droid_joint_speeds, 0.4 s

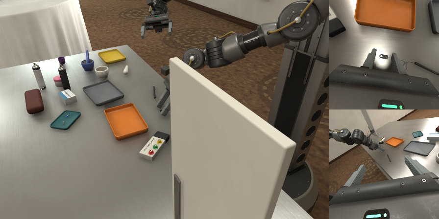R joints 11 62 -49 81 -13 43 -137, 454 -365 171, 47 84 -28, 85 -52 -12, 110. L joints 30 -9 -58 44 9 -44 -136, 599 -35 18, 58 -9 -81, -16 -99 0, 43. Torso joints 943. Camera 925 653 531, -36 -74 -56, -89 46 -3

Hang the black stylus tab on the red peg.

[0.00, 0.00, 0.00, 0.00, 0.00, 0.00, 0.00, 0.00, 0.01, -0.02, 0.00, -0.07, 0.00, 0.05, 0.01, 0.98, 0.000]
